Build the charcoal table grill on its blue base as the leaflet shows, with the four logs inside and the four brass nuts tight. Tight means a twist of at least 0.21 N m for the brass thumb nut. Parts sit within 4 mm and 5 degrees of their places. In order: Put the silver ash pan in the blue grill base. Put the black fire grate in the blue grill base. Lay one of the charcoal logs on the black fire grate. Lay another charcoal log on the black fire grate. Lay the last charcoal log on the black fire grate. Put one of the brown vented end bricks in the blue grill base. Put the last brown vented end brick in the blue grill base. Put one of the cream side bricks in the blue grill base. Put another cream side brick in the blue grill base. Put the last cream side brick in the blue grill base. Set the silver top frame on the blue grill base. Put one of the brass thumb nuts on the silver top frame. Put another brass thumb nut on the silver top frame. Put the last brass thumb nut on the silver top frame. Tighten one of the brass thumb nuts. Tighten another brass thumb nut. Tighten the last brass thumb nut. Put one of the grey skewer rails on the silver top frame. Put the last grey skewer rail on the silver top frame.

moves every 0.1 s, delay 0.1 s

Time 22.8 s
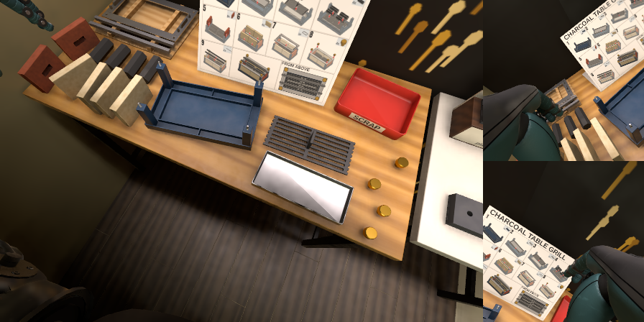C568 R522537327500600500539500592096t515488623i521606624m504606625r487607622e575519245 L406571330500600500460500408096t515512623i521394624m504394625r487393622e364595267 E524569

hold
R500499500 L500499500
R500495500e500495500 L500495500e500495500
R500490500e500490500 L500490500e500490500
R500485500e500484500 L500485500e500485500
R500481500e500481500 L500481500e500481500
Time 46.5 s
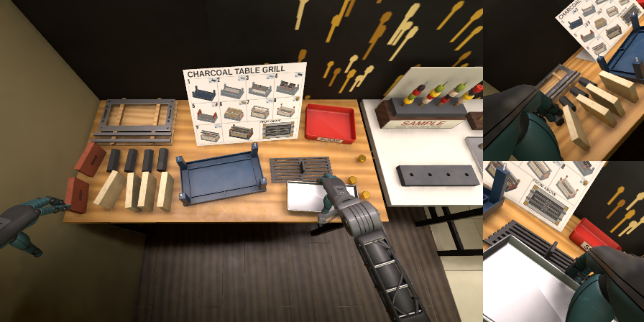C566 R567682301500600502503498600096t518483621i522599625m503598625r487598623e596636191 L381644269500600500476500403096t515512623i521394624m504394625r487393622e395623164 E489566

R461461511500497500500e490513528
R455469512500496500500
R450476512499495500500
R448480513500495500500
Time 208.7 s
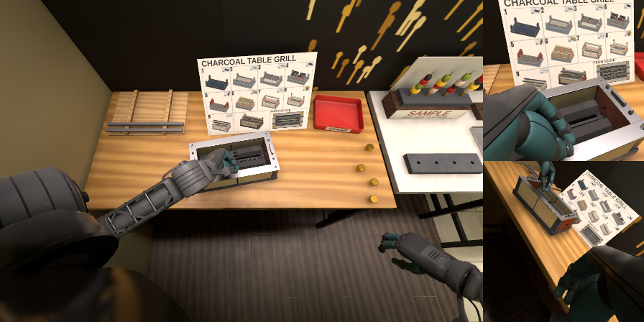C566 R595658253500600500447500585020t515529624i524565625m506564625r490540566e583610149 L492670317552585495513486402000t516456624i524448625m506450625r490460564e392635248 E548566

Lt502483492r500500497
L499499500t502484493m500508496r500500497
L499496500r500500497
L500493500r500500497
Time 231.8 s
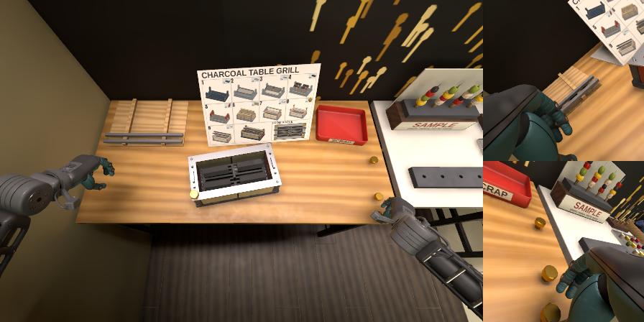C566 R621694285502600501567498575038t515520624i524573625m507574625r490540566e634604190 L400659304500600500482501402024t515473624i524433625m506434625r490460566e371612194 E501566

R500501500500497500500
R500502500500493500500
R500503499500489500500
R500504500500486500500
R500509500500487500500
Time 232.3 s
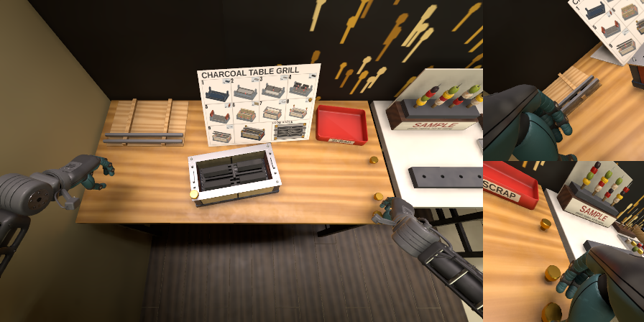C566 R621695285501600502557498582038t515520624i524573625m507574625r490540566e636600191 L400659304500600500482501402024t515473624i524433625m506434625r490460566e371612194 E501566

R500513500500490500500
R499513500
R500510500500498500500
R500506500
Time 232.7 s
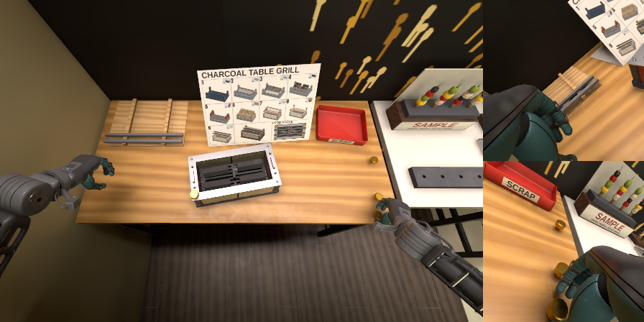C566 R621700285501600502547498588038t515520624i524573625m507574625r490540566e635602191 L400659304500600500482501402024t515473624i524433625m506434625r490460566e371612194 E501566

hold
hold
hold
Rt500504500i500495500m500495500
hold
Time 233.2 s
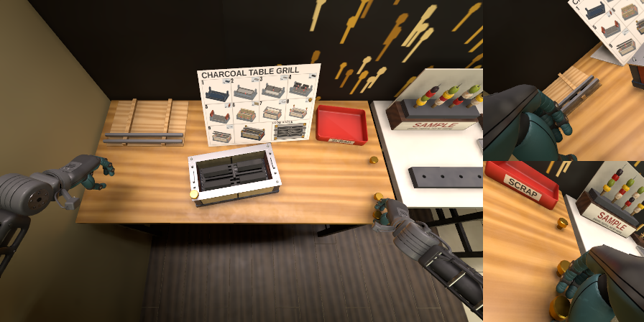C566 R621701285501600502547498588037t515521624i524573625m507574625r490540566e635602191 L400659304500600500482501402024t515473624i524433625m506434625r490460566e371612194 E501566

Ri500495500m500495500
Rt499503500i500495500m500495500
Rt499503500i500495500m500495500
Rt500503500i500495500m500495500
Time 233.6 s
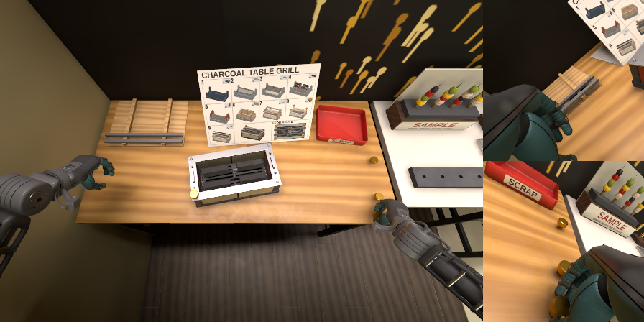C566 R621701285501600502547498588026t515525624i524565625m507566625r490540566e635602191 L400659304500600500482501402024t515473624i524433625m506434625r490460566e371612194 E501566

Rt500504500i500495500m500495500
Rt500503499i499498499m500499499
Rt501509498i499497498m499497498r500500498
Rt501514496i499495498m499495497r500500497
Rm500494498r500500497
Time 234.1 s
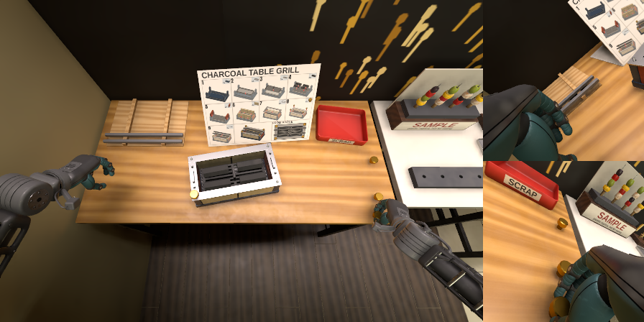C566 R621701285501600502547498588022t515527624i524563625m506564625r490540565e635602191 L400659304500600500482501402024t515473624i524433625m506434625r490460566e371612194 E501566

Rt501513497i499493498m500493498r500500497
R499496500r500500497
R496491501500499501500r500500497
R489484503500496500500r500501497
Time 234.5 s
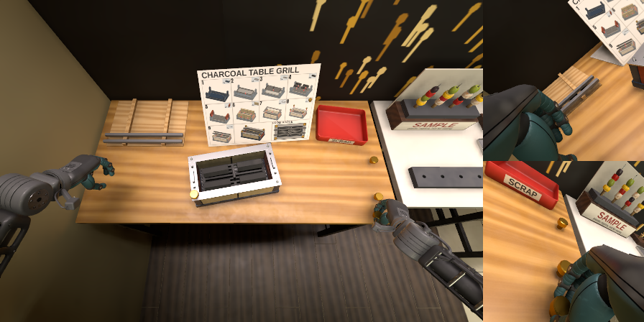C566 R621700285501600502547498588021t515527624i524563625m506564625r490540561e635601191 L400659304500600500482501402024t515473624i524433625m506434625r490460566e371612194 E501566

R478478507500492500500e508484509
R467474509500489500500r500501498e508484512
R459472512500486500500
R454471512500484500500r500501498
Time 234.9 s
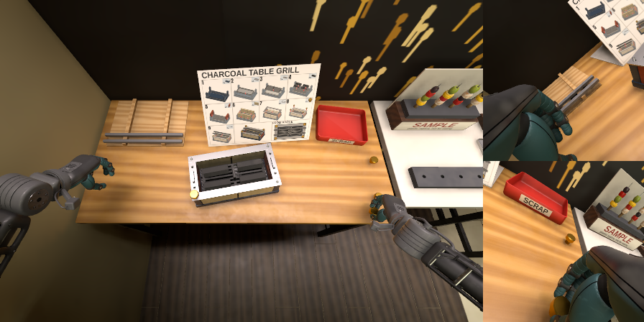C566 R610691288501600502535498594021t515527624i524563625m506564625r490541558e638596195 L400659304500600500482501402024t515473624i524433625m506434625r490460566e371612194 E501566

R453471513500483500500
R453472513500483500500
R451474513500484501500
R450476514500483501500
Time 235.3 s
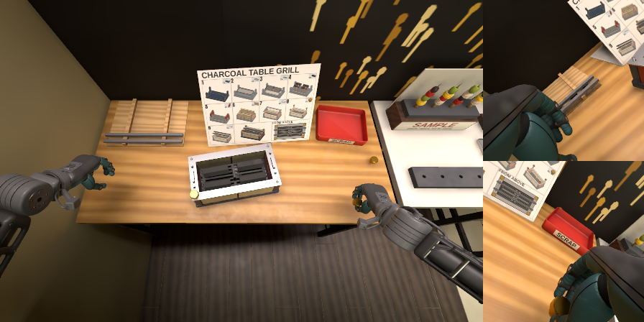C566 R590679294501600502511498599021t515527624i524563625m506564625r490542556e638597201 L400659304500600500482501402024t515473624i524433625m506434625r490460566e371612194 E501566

R449479514500482500500
R449482515500482500500
R447485514500482501500
R447488515500482501500
